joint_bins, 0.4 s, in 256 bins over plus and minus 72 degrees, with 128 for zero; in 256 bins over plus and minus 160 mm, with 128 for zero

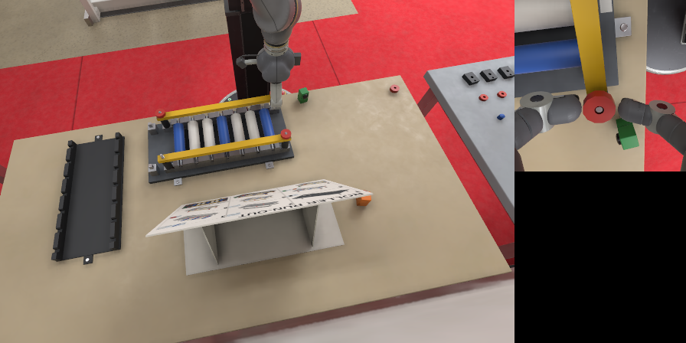R joints 47 44 53 136 -77 43 -126, 412 15 943, -4 1 -100, -99 10 4, 32, tips 0 -29 157, 30 122 159, 0 26 160, -30 124 157. Torso joints 880. Base. Camera 988 -84 1594, -44 2 -90, 11 99 -3

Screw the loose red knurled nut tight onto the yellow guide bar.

127 127 127 129 127 127 130 50 128 130 128 128 128 128 128 127 128 128 128 128 128 128 128 128
